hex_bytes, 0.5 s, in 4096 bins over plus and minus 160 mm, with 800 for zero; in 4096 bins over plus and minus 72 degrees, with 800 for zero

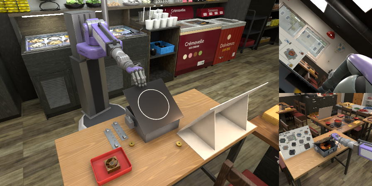R 23 453 789, 35 71 -61, 36 -70 -61, 0, tips 14 40 122, 21 52 120, 4 53 122, -13 52 119, -27 52 107. Base. Camera 668, 0 54 84, 100 0 0

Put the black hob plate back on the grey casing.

8225AE8C67208137F4FFF80A8067EB80080080080380D802800800800800800800800800800
